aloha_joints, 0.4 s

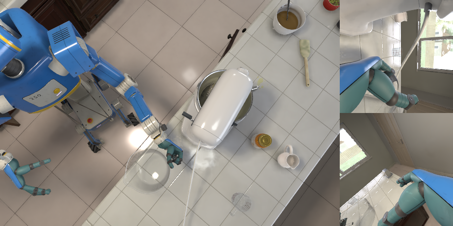R joints -12 128 42 142 66 -43 169, 477 -113 327, 49 77 -40, 77 -60 -21, 96, tips 15 -12 123, 21 106 124, 4 106 125. L joints 25 19 7 100 12 -41 143, 741 301 181, 84 -41 35, -53 -56 64, 22, tips 32 0 122, 16 -35 62, 6 -40 63. Torso joints 605. Base. Camera 664 318 1229, -13 9 -99, 57 82 0
[0.429, 0.337, 0.119, 1.743, 0.214, -0.712, 2.491, 0.23, 0.032, 0.000, 0.122, 0.016, -0.035, 0.062, 0.006, -0.040, 0.063, -0.215, 2.233, 0.728, 2.471, 1.147, -0.742, 2.941, 1.00, 0.015, -0.012, 0.123, 0.021, 0.106, 0.124, 0.004, 0.106, 0.125, 0.605, 0.000, 0.000, 0.000]

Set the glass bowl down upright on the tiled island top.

[0.511, 0.405, 0.044, 1.458, 0.410, -0.511, 2.402, 0.27, 0.020, 0.002, 0.123, 0.020, -0.041, 0.062, 0.007, -0.038, 0.060, -0.208, 2.225, 0.729, 2.477, 1.153, -0.748, 2.936, 1.00, 0.015, -0.012, 0.123, 0.021, 0.106, 0.124, 0.004, 0.106, 0.125, 0.605, 0.000, 0.000, 0.000]
